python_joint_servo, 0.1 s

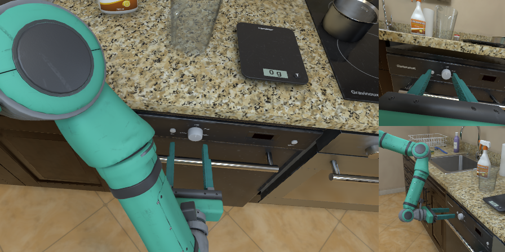R joints 81 82 139 92 -32 -112 -152, 43 -632 806, 72 -68 -18, -69 -73 0, 68. Camera -124 -390 1342, 33 -45 -83, -68 -73 12
arm.servo_j([1.411, 1.425, 2.424, 1.612, -0.560, -1.961, -2.655])
arm.gripper.move(0.068)

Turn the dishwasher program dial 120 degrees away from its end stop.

arm.servo_j([1.410, 1.393, 2.421, 1.561, -0.513, -1.960, -2.634])
